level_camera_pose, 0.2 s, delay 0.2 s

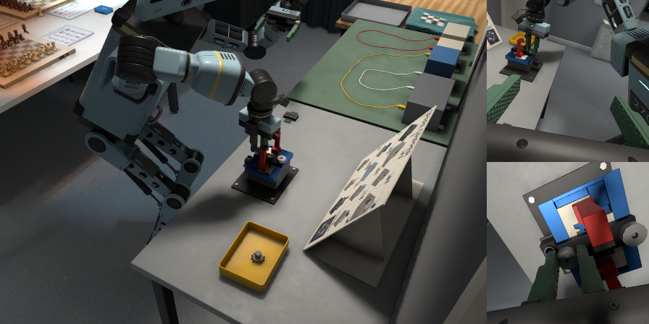R 47 765 931, 0 100 0, 77 0 -64, 23. L 102 608 1364, -43 21 -88, -90 -4 44, 110. Base. Camera 870, 0 66 75, 100 0 0
R512691483500600500577500436023 L525652591457521412410496544110 B500500500

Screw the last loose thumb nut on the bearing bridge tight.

R512691483501600500576499435037 L526652591
